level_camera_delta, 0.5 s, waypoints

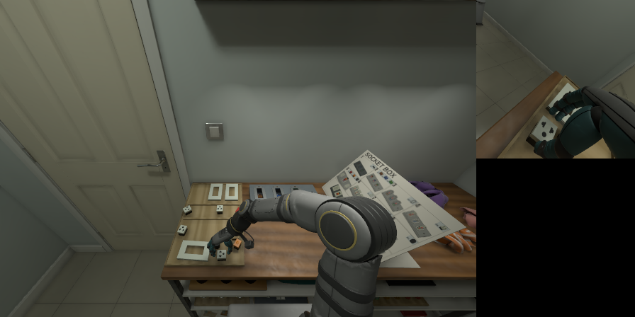R -63 627 293, 0 99 -15, -100 0 -4, 41, tips 13 12 105, 20 66 106, 5 66 105. Base. Camera 677, 0 57 82, 100 0 0

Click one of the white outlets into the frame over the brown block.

R500513499499500499499t500499500i500500500m500501500 B500500500
